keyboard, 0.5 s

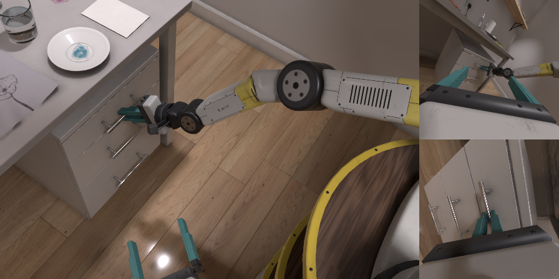R -159 1043 738, -79 51 34, -43 -86 29, 12. L -30 881 306, -30 7 95, 86 -40 30, 110. Camera 1066, 8 84 53, 100 -9 0

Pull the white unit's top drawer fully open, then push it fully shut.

R> d1 s1 z19 L> a1
